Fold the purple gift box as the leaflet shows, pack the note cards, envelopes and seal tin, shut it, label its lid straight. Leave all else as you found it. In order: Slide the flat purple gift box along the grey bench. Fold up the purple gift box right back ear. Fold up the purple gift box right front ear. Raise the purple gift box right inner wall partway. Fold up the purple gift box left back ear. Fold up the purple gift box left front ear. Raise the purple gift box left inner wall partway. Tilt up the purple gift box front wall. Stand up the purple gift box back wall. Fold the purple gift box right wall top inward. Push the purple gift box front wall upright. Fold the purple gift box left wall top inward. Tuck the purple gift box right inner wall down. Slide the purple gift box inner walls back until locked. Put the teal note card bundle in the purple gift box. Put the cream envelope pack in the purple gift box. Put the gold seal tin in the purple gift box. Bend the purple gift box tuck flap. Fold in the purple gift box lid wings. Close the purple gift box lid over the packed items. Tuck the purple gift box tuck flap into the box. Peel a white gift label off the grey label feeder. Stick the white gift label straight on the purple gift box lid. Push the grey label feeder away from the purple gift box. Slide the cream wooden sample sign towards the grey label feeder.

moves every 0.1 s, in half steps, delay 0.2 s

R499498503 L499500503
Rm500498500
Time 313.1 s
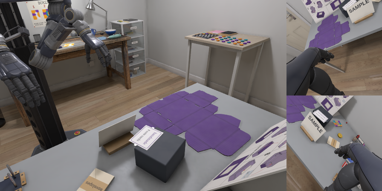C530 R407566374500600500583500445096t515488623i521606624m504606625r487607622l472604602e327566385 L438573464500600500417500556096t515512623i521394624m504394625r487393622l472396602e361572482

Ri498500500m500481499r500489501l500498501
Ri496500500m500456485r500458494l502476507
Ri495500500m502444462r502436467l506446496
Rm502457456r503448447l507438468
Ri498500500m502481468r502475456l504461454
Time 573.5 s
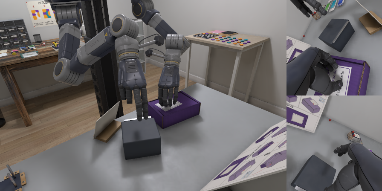C530 R493575367500600500517500402096t515488623i524606624m506607625r490540566l479539560e424564415 L517598408500600499530501595030t515475625i521431626m504431625r488430622l472429609e547567505

L500504504t500500499
L499496507
L497482514
L492476523e511496511
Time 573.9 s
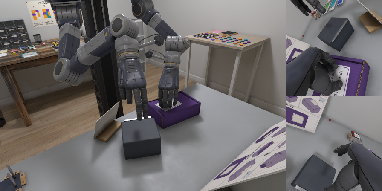C530 R493576367500600500517500402096t515488623i524606624m506607625r490540566l479539560e424565415 L516599408500600499530501595030t515475624i521431626m504431625r488430622l472429609e547568505

L488486535
L486502536
L491518521
L499526507
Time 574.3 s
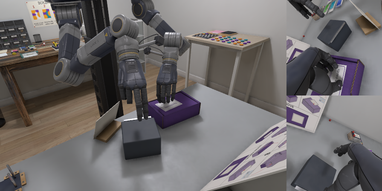C530 R493575367500600500518500402096t515488623i524606624m506607625r490540566l479539560e424565415 L515596413500600498530502595030t515476624i521431626m504431625r488430622l472429609e548569508

L501520502
hold
L501496502
L505480507i500499500m499499501
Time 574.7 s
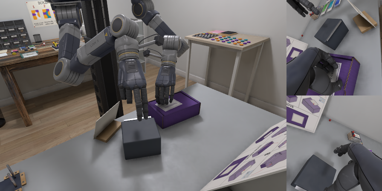C530 R493575367500600500517500402096t515488623i524606624m506607625r490540566l479539560e424564415 L514600415499600498530502595029t515476624i521431625m504431625r488430622l472429609e547571511

L517460515
L532448526
L546444538
L555442545e532480530
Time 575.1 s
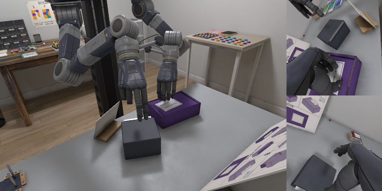C530 R493576367500600500518500402096t515488623i524606624m506607625r490540566l479539560e424565415 L517594417499600498530502595030t515476624i521431625m504430626r488430622l472429609e548570511

L560444547500500500500e531478533
L565444549e529480534
L567444553e528480536
L570442556
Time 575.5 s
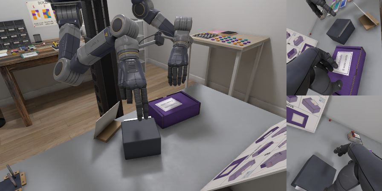C530 R493576367500600500517500402096t515488623i524606624m506607625r490540566l479539560e424565415 L531580427499600498530502595030t515476624i521431625m503430626r488430622l472429609e556566520

L573442557
L561452549
L533474528
hold
